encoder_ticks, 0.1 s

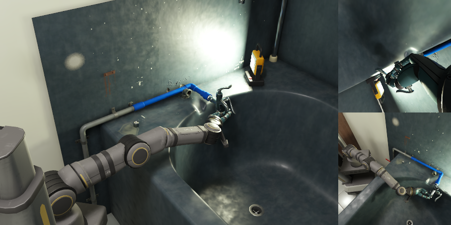R joints 42 78 -14 30 -76 -42 -33, 659 -458 566, 77 -64 3, 59 69 -42, 9, tips 13 23 104, 13 51 105, 5 38 52. Torso joints 135. Camera -579 -432 1442, 80 13 -58, 17 -99 0
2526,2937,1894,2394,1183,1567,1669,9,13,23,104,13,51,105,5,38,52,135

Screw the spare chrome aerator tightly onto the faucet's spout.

2526,2938,1894,2394,1183,1567,1668,0,14,30,102,14,45,103,5,38,52,135
